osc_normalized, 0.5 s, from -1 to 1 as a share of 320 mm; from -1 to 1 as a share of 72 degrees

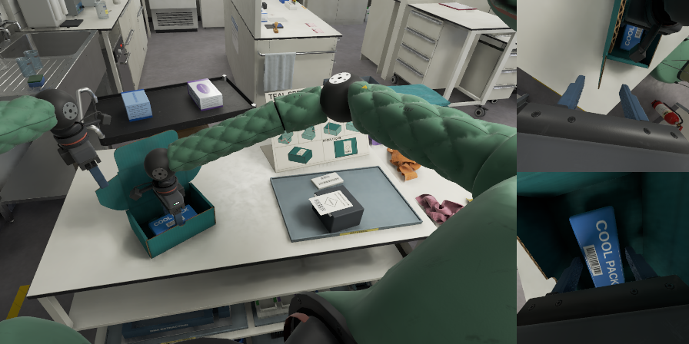R 770 199 43, 0 0 -100, 96 26 0, 74. L 804 359 232, 4 -15 -99, -96 -27 0, 60. Base. Camera 43 235 774, 72 -31 -62, -39 -92 2

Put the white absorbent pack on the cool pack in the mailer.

[0.004, -0.019, 0.253, 0.000, 0.000, 0.000, -0.34, 0.000, 0.001, 0.000, 0.000, 0.000, 0.000, -0.08, 0.000, 0.000, 0.000]
